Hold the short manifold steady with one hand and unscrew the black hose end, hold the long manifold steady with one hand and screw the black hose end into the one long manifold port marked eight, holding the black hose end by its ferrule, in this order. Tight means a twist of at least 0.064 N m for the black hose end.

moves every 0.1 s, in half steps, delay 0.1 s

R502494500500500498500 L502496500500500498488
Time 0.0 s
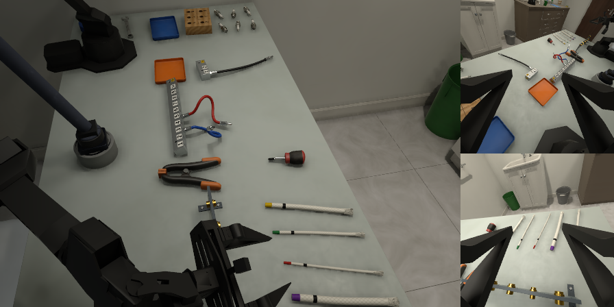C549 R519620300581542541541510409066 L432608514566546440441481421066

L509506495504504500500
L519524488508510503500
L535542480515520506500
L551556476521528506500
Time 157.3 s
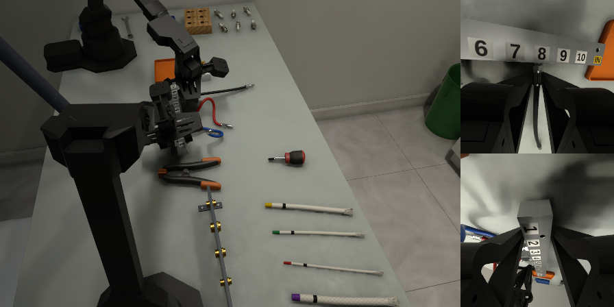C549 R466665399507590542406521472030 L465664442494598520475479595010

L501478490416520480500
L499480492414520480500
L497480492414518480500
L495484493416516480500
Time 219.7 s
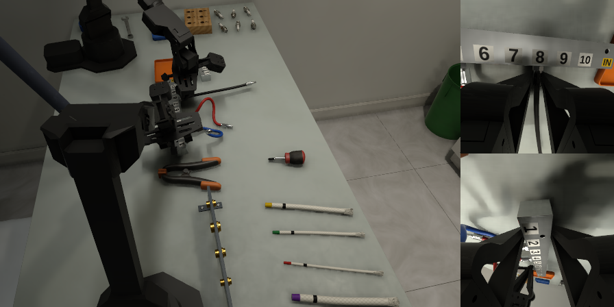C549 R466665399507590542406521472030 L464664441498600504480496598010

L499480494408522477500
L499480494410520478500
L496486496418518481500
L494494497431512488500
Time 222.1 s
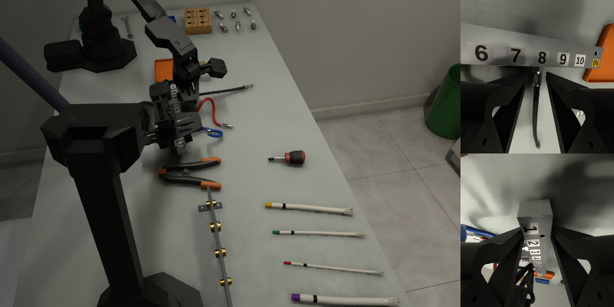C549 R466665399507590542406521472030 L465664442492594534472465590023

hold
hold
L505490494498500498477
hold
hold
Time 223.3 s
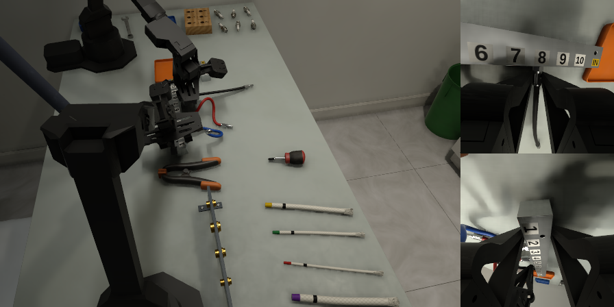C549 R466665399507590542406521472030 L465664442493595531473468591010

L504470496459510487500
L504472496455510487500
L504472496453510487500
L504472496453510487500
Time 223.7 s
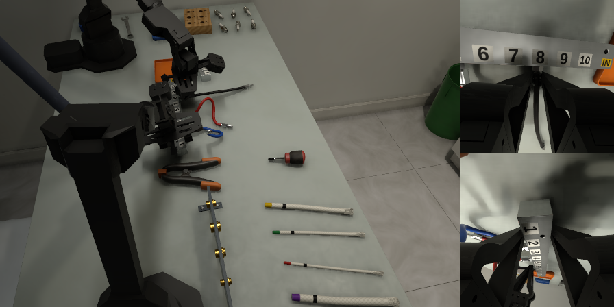C549 R466665399507590542406521472030 L464665442498599512477488597010

L504474496453510487500
L504474496455510487500
L504476496455510487500
L504476496455510487500
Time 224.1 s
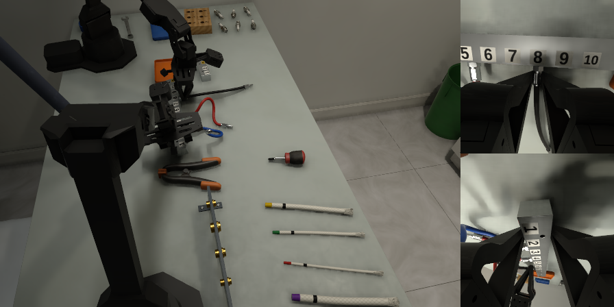C549 R466665399507590542406521472030 L464665441501599490483511598010

L504476496455508487500
L504474496461506488500
L506474499469504488500
L508474499479502490500
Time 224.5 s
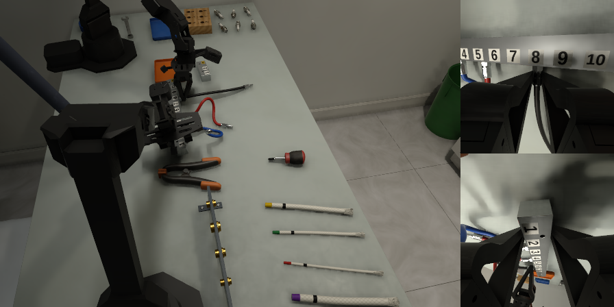C549 R466665399507590542406521472030 L463665441503595470489530595010

L508474499
hold
hold
L508474499489502493500
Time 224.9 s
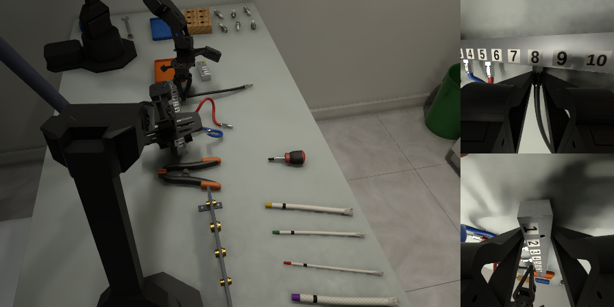C549 R466665399507590542406521472030 L463665441504594467489534594010

L508476499483504490500
L508476499473506489500
L506478499467506488500
L500488498463508492500
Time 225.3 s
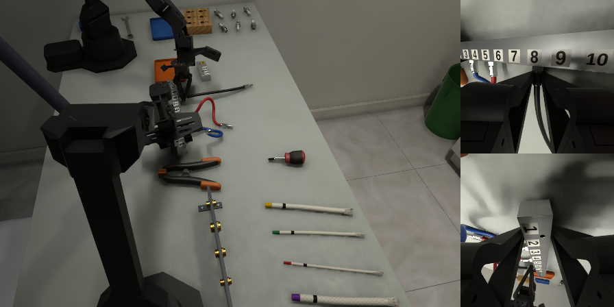C549 R466665399507590542406521472030 L463665440504590457493543590010

L496496500462508494500
L494498499466506496500
L496498500472504497500
hold
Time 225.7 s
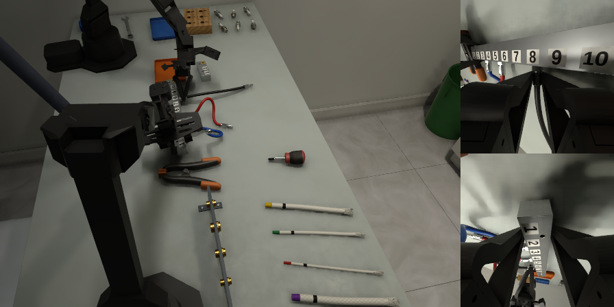C549 R466665399507590542406521472030 L462665440504581441498559581010

L500498502490502499500
hold
hold
L502492500498500498500
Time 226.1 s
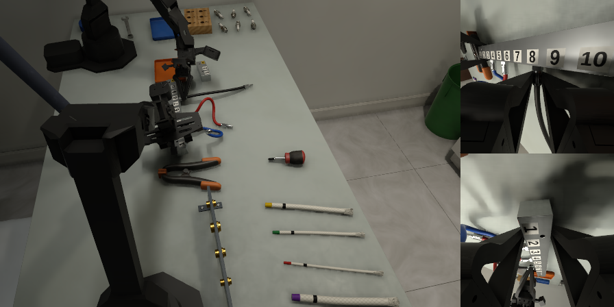C549 R466665399507590542406521472030 L462665440504578438499562578010

L504488498498500496515
L504486498
hold
hold
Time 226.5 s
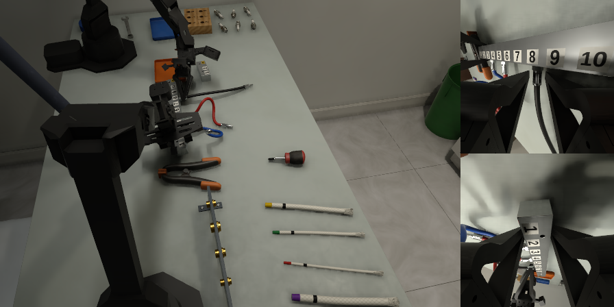C549 R466665399507590542406521472030 L462665440504578438499562578025

L504484498
L501474506
R503484506504504500524 L498460516
L497440528
R503484506 L500418538499498494540
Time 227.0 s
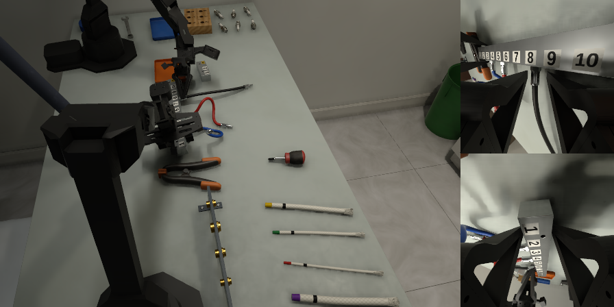C549 R466665399508590542406520473045 L461664442503579439498561579025

L505394545503498494540
L506372551509496495536
L504356553515496496500
R501482506 L500350552519496496500
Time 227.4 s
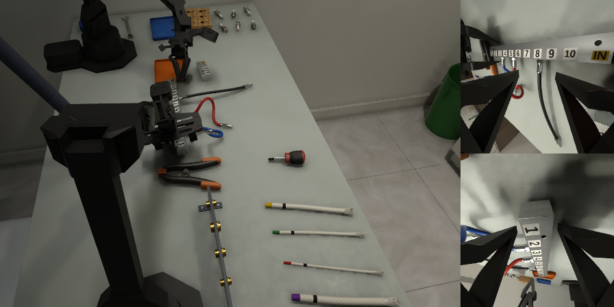C549 R466665399508590542406520473054 L460650450503582442495558582057

R500470496502498500500 L497362548519496496500
R498456486 L495380542517498496500
R499434476502498500500 L497412530511498495500
R499410472
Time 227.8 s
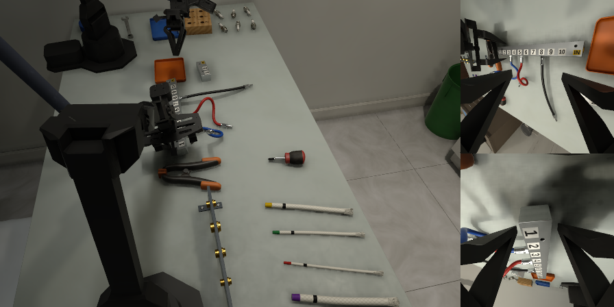C549 R466664397508592539406520472054 L459634456502587451492549587066

R506392466
R514380461508500501512
R522364462510500501500
R526354465
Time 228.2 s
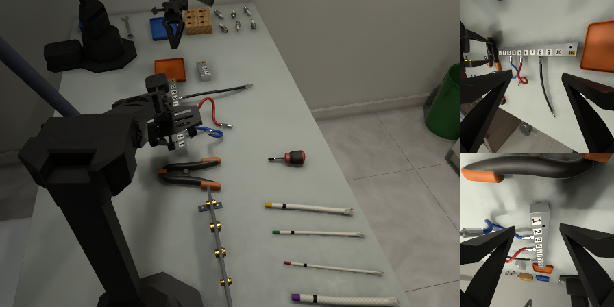C549 R468651391507592539406520471066 L459632457501588453492547588066

R526364467510500501500
R523380472
R516410482
R511436493
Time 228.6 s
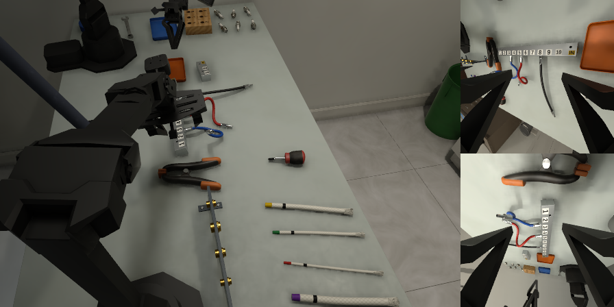C549 R471637385507592540406519471066 L459632457502588453492547588066

hold
hold
hold
hold
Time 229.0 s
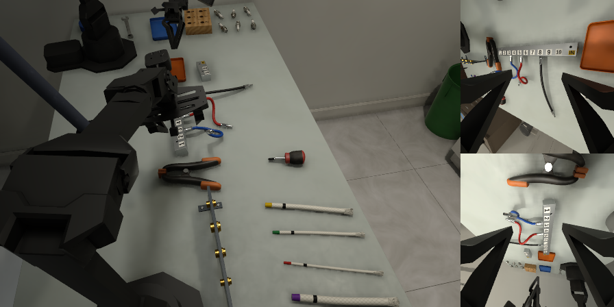C549 R472635385507592540406519471066 L459632457502588453492547588066

hold
hold
hold
hold
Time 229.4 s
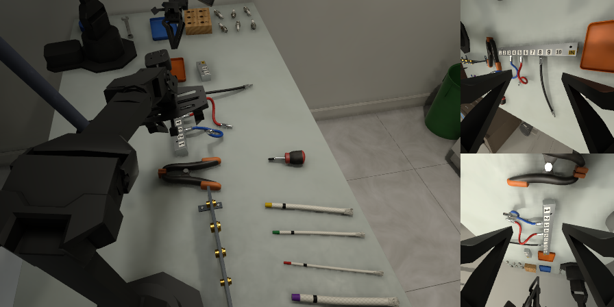C549 R472635385507592540406519471066 L459632457502588453492547588066

hold
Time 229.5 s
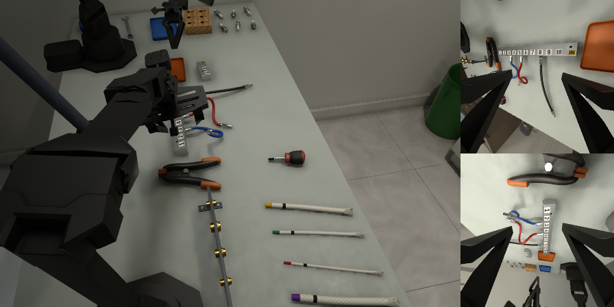C549 R472635385507592540406519471066 L459632457502588452492547588066

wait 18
R502468504
done
